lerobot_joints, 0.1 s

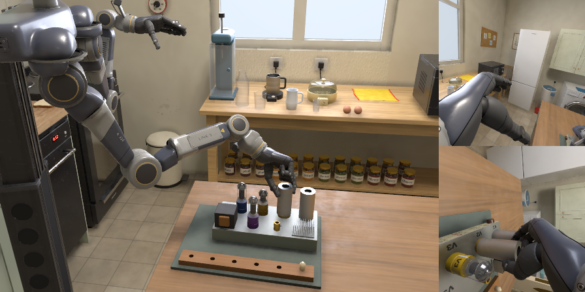R joints -10 35 -11 61 -34 -64 5, 645 -172 139, 10 -60 -80, 99 17 -1, 21, tips 14 23 124, 15 72 125, 7 45 63, -10 43 56, -22 41 51. L joints 82 39 -14 133 84 -92 42, 365 308 512, 58 -60 -55, -81 -44 -38, 96, tips 15 12 123, 21 -106 124, 4 -106 125, -13 -107 122, -28 -104 102. Torso joints 750. Base. Camera 281 -1220 797, 15 89 -42, 99 -17 -2
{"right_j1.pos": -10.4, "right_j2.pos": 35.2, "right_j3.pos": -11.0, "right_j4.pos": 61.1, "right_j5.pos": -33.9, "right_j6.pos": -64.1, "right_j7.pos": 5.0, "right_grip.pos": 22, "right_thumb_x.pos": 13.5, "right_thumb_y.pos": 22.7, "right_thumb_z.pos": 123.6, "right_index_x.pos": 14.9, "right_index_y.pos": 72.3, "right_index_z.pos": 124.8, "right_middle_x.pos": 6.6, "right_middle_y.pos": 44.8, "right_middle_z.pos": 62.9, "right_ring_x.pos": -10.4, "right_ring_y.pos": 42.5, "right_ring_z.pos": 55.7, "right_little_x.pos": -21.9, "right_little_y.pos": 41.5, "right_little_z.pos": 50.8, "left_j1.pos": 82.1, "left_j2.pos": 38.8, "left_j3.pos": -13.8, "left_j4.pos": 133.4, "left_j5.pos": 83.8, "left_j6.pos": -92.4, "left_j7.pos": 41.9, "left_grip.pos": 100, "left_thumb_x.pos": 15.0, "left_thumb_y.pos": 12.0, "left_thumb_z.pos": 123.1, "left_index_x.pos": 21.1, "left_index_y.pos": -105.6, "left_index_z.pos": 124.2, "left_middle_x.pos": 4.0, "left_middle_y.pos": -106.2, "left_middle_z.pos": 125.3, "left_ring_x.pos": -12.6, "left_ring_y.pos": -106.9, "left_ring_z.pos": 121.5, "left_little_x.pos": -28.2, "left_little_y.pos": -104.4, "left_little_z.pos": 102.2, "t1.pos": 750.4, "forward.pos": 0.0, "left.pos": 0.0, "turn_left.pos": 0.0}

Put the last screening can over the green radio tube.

{"right_j1.pos": -10.4, "right_j2.pos": 35.2, "right_j3.pos": -11.1, "right_j4.pos": 59.4, "right_j5.pos": -34.2, "right_j6.pos": -62.9, "right_j7.pos": 6.1, "right_grip.pos": 6, "right_thumb_x.pos": 19.1, "right_thumb_y.pos": 65.0, "right_thumb_z.pos": 104.9, "right_index_x.pos": 23.3, "right_index_y.pos": 24.8, "right_index_z.pos": 100.9, "right_middle_x.pos": 6.6, "right_middle_y.pos": 44.3, "right_middle_z.pos": 63.6, "right_ring_x.pos": -10.2, "right_ring_y.pos": 42.5, "right_ring_z.pos": 55.7, "right_little_x.pos": -21.3, "right_little_y.pos": 41.0, "right_little_z.pos": 51.6, "left_j1.pos": 81.9, "left_j2.pos": 38.9, "left_j3.pos": -14.0, "left_j4.pos": 133.3, "left_j5.pos": 83.5, "left_j6.pos": -92.3, "left_j7.pos": 41.9, "left_grip.pos": 100, "left_thumb_x.pos": 15.0, "left_thumb_y.pos": 12.0, "left_thumb_z.pos": 123.1, "left_index_x.pos": 21.1, "left_index_y.pos": -105.6, "left_index_z.pos": 124.2, "left_middle_x.pos": 4.0, "left_middle_y.pos": -106.2, "left_middle_z.pos": 125.3, "left_ring_x.pos": -12.6, "left_ring_y.pos": -106.9, "left_ring_z.pos": 121.5, "left_little_x.pos": -28.2, "left_little_y.pos": -104.3, "left_little_z.pos": 102.2, "t1.pos": 750.3, "forward.pos": 0.0, "left.pos": 0.0, "turn_left.pos": 0.0}
